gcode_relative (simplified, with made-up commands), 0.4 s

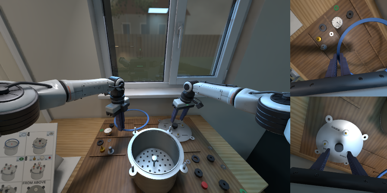R 679 -267 105, 21 9 -97, -26 97 3, 64. L 602 92 129, 0 0 -100, 87 -50 0, 10. Base. Camera 162 -8 514, 91 -7 -41, -8 -100 0

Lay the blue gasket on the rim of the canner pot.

T2 G91 G1 X-12.4 Y-4.6 Z63.2 A0.0 B-0.1 C-8.5 S0.4
